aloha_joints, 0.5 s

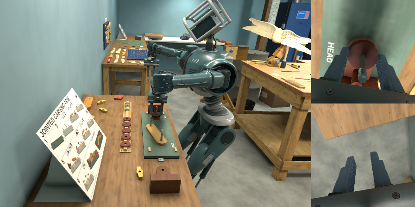R joints 127 105 -113 130 -89 105 -55, 274 -420 161, 2 -1 -100, 99 -14 2, 25. L joints 91 18 -105 120 83 -77 7, 308 18 51, 1 1 -100, 100 -9 1, 46. Torso joints 375. Base. Camera 583 1257 631, -20 -90 -38, -98 19 6
[1.585, 0.311, -1.830, 2.092, 1.449, -1.350, 0.128, 0.42, 2.216, 1.835, -1.966, 2.275, -1.556, 1.834, -0.959, 0.23, 0.375, 0.000, 0.000, 0.000]

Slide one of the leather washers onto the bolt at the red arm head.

[1.572, 0.310, -1.843, 2.090, 1.426, -1.340, 0.129, 0.33, 2.216, 1.834, -1.966, 2.275, -1.556, 1.834, -0.959, 0.23, 0.375, 0.000, 0.000, 0.000]
